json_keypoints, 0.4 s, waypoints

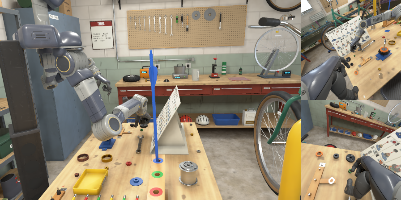R 470 -60 907, -16 28 -95, 88 47 -1, 12, tips 17 27 106, 18 65 107, 6 43 74, -10 40 65, -21 39 59. L 364 193 1080, -19 -17 -97, -65 76 0, 41, tips 15 -9 117, 15 -85 118, 6 -44 74, -10 -40 66, -22 -39 60. Base. Camera -156 -1100 1393, 55 79 -26, 82 -58 -3
{"right": {"points": [489.4, -93.0, 1020.9, 455.6, -67.0, 907.6, 483.7, -52.0, 907.2], "thumb": [17.0, 27.2, 105.8], "index": [17.7, 64.8, 107.3], "middle": [6.1, 43.4, 73.8], "ring": [-9.9, 40.0, 65.0], "little": [-21.3, 39.5, 58.7]}, "left": {"points": [387.2, 213.3, 1196.0, 344.2, 216.4, 1079.9, 383.7, 170.1, 1080.1], "thumb": [15.3, -8.7, 117.1], "index": [14.7, -85.4, 117.7], "middle": [6.2, -43.8, 73.8], "ring": [-9.8, -40.4, 65.7], "little": [-21.7, -39.3, 59.6]}, "base": [0.0, 0.0, 0.000]}

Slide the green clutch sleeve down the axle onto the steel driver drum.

{"right": {"points": [505.2, -90.6, 1006.2, 476.2, -61.7, 892.2, 507.5, -49.8, 892.1], "thumb": [16.9, 26.7, 106.5], "index": [16.8, 67.3, 108.2], "middle": [6.1, 43.5, 74.3], "ring": [-9.9, 40.1, 66.1], "little": [-21.2, 39.4, 59.6]}, "left": {"points": [387.1, 213.2, 1196.1, 344.0, 216.4, 1080.0, 383.7, 169.9, 1080.1], "thumb": [15.9, -9.0, 116.7], "middle": [6.3, -44.0, 73.7], "ring": [-9.8, -40.4, 65.3], "little": [-21.5, -39.3, 59.7]}, "base": [0.1, 0.0, 0.000]}
